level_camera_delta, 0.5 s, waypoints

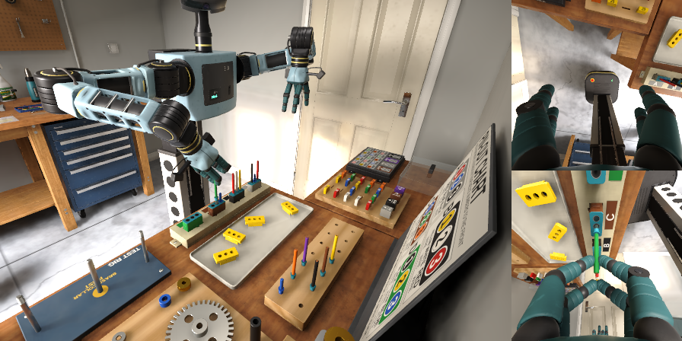R -97 342 635, 37 82 44, -77 0 64, 2, tips 19 -9 131, 19 9 131, -19 5 126, -19 -5 126. L 152 221 963, 0 100 0, -48 0 -88, 112, tips 19 66 131, 19 -66 131, -19 -66 131, -19 66 131. Base. Camera 482, 1 46 89, 100 -2 0

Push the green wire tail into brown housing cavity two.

R499514500500500500498t500508497i500488494m500483489r500517489 L500500500 B500500500
